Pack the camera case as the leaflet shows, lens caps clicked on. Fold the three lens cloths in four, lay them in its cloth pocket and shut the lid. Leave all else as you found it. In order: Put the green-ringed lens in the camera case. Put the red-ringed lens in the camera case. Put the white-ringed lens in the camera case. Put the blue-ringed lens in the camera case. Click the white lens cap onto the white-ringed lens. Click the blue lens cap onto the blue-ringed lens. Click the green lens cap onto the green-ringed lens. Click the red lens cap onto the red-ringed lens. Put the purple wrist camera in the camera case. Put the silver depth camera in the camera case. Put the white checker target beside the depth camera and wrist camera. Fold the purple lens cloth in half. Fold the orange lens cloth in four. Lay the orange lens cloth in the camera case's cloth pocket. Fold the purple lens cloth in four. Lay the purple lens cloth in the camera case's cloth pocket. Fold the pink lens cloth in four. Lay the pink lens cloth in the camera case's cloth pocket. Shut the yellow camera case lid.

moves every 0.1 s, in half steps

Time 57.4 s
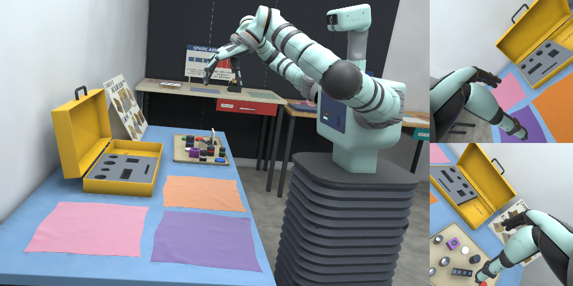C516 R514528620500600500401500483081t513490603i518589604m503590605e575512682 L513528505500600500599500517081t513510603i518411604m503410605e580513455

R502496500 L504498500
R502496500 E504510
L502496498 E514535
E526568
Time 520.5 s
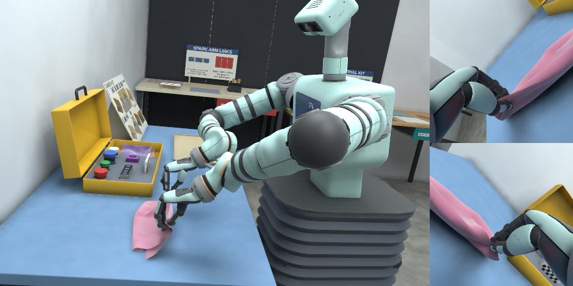C516 R482605482477597498403477492000t514533605i520541605m503538605e510569560 L486605435476597498597524508000t513469605i519458605m503459605e549531380

R532512504499500506500 L530512504499500504500e502512498
R529510506 L530512504499500504500
R530510504499500504500e508514499 L532510504499500504500
R532510504499500506500e510512499 L532508504499500504500
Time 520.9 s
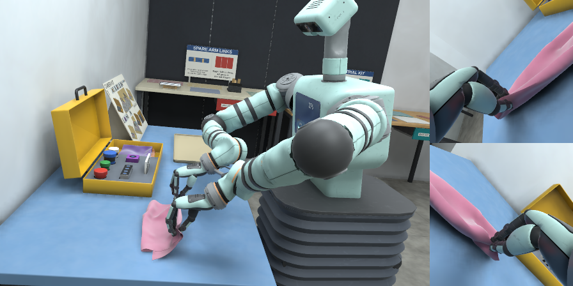C516 R490609482472596497404472492000t514533605i520541605m503538605e512574560 L493609435472596498596528508000t513469605i519458605m503459605e550534379

R532510504 L532510504499500504500
R532510504499500504500 L531512506499500504500
R532510504499500506500 L529510506499500506500
R532510504 L530510504
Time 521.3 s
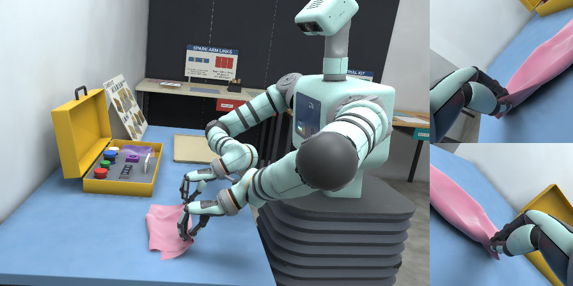C516 R496612483469595497405469492000t514533605i520541605m503538605e516578559 L500612436469595498595531508000t513469605i519458605m503459605e552538378

R530510504499500504500 L530510504499500504500
R525508506501500504500 L527508506499500504500
R522506505499500504500e506510497 L524506505499500504500
R518504502e504506499 L518504502e500508502
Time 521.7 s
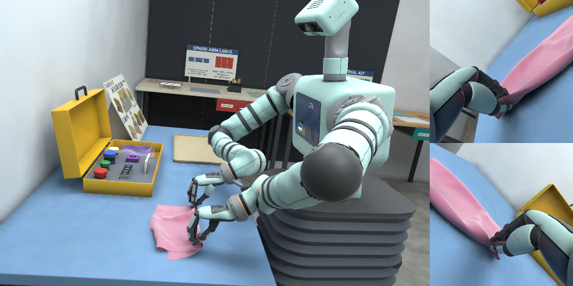C516 R501614483466594497406466492000t514533605i520541605m503538605e519583559 L505614437466594497594534508000t513469605i519458605m503459605e555543377

R512502504500500502500e504504499 L512502502
R508500503
L504498503
hold
hold
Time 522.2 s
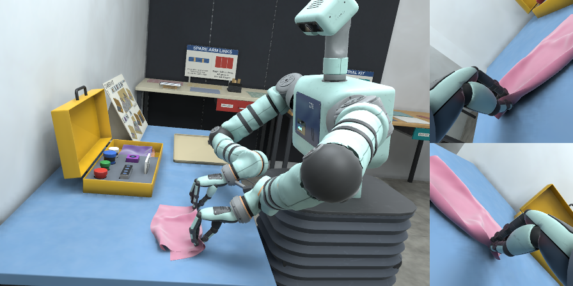C516 R503614484466594497406466492000t514533605i520541605m503538605e520584559 L506615437466594497594534508000t513469605i519458605m503459605e555543377

L502496502498500502500i498508497
Lt501492497i498502499m500499499
L502498502500500500500t500503499i499491501m500490500
Lt500510500i500485501m500483501
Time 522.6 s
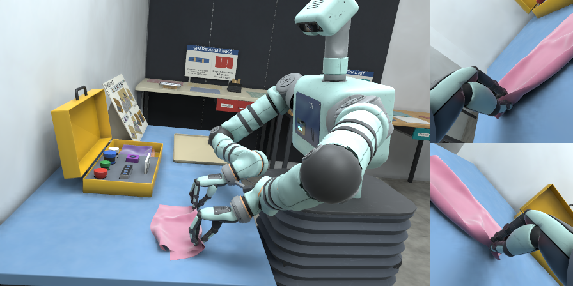C516 R503614484466594497406466492000t514533605i520541605m503538605e520584559 L506614437466594497593535508000t512469605i518457605m503457605e554543377

Lt500513500i500484500m500486500
Lt500509500i500490499m500491500
Lm500497500
hold
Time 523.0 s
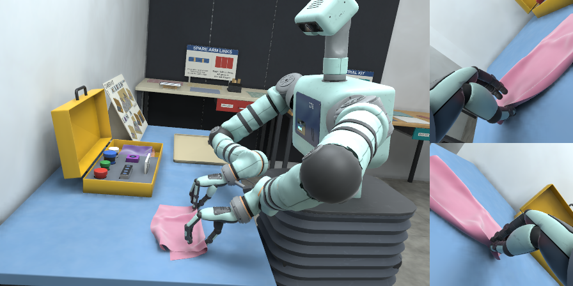C516 R503614483466594497406466492000t514533605i520541605m503538605e520584559 L506615437466594497594534508026t513480604i518441605m503441605e554543377

hold
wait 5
L506492503500500498500t500504500i500496500m500496500
L508488503501500494500
L506482503502500486500
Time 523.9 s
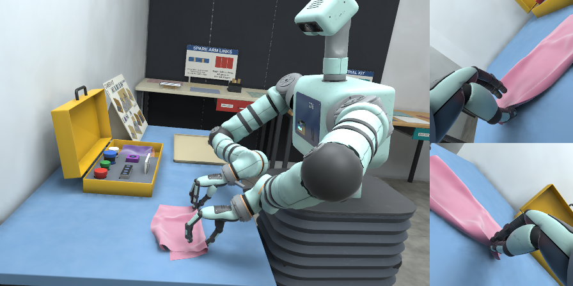C516 R503614483466594497406466492000t514533605i520541605m503538605e520584559 L507614437467594497594533508030t513482604i518439605m503439605e555542377

L500478502501500478500
L492476501502500474500
L488474500502500472500
L488476500501500476500
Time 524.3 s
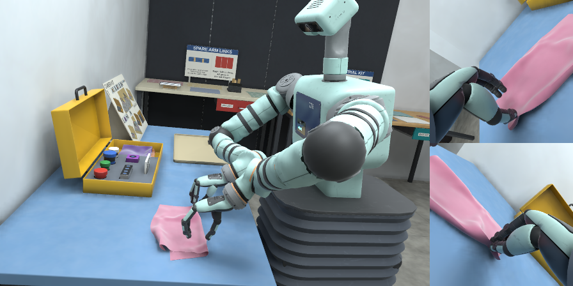C516 R503614484466594497406466492000t514533605i520541605m503538605e520584559 L506610437483599498598517508034t512484604i518437605m503437605e554533377

L492482501502500482500
L496490501501500490500
hold
hold
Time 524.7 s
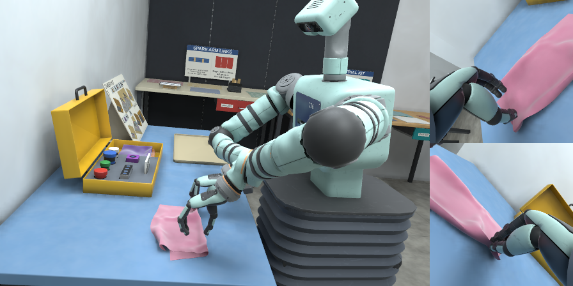C516 R503614483466594497406466492000t514533605i520541605m503538605e520584559 L505608436495600499600505508034t512484604i518437605m503437605e553529377

L502500502500498500500t500503500i500498500m500497500
L504502503500498498500t500506500i500495500m500494500
L503506505m500495500e489498507
L503510505500498498500e489504507
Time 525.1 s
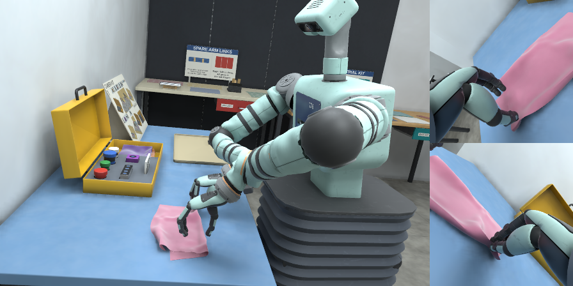C516 R503614483466594497406466492000t514533605i520541605m503538605e520584559 L505609437496600500599504509042t512488604i518433605m503433606e552529378

L503512505501498496500e491508505
L503516505501498496500
L503516505501498496500
L505516505501498496500
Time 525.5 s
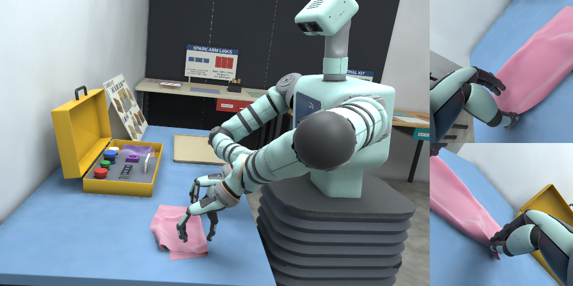C516 R503614484466594497406466492000t514533605i520541605m503538605e520583559 L506612437498600500599502511045t512489604i518432605m503432606e550531379

L505514505499498496500
L503510505499498496500
L501506504500498498500
L502504502
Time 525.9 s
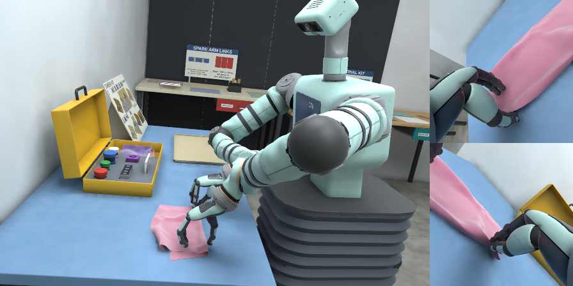C516 R503614484466594497406466492000t514533605i520541605m503538605e520583559 L506616438502600500599498513045t512489604i518432605m503432606e549533380

L502500502500500500500
hold
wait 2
L502498502
L502500502
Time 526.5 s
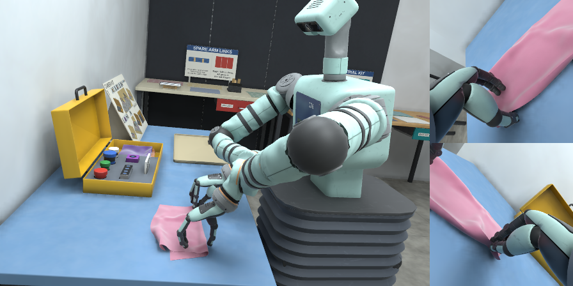C516 R503614484466594497406466492000t514533605i520541605m503538605e520583559 L506616438502600500599498512045t512489604i518432605m503432606e548533380

L502502502
L502502500
L502502500
hold
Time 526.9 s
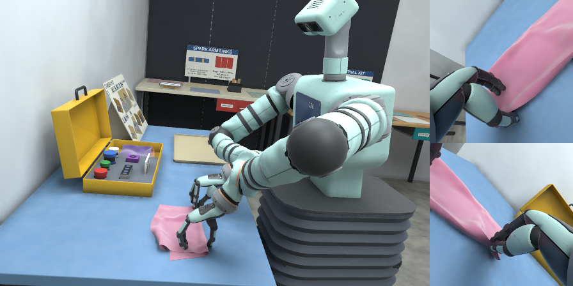C516 R503614484466594497406466492000t514533605i520541605m503538605e520583559 L506617438502600500599498512044t512489604i518432605m503432605e548534380

hold
Lt500496500i500503500m500503500
Lt500494500i500505500m500505500
L504500503
L504500503t500495500i500505500m500505500
